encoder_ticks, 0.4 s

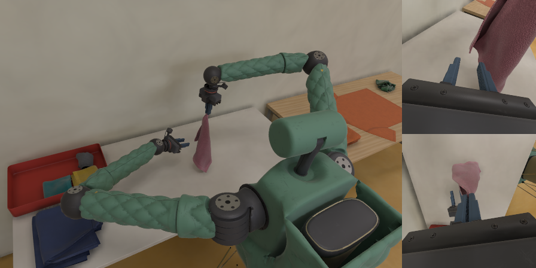R joints 119 32 -107 111 112 -81 147, 679 -30 1195, 0 0 -100, -96 -28 0, 3. L joints 74 53 -94 111 138 -19 -68, 739 63 962, 20 -92 -34, -98 -21 0, 36. Torso joints 705. Base. Camera -257 600 1990, 64 -41 -65, -48 -88 9
3403,2410,826,3311,3324,1132,3724,3,2889,2652,981,3307,3618,1829,1269,36,705,0,0,2048

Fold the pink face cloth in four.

3403,2408,827,3312,3324,1132,3727,0,2904,2603,949,3294,3615,1874,1276,33,705,0,0,2048
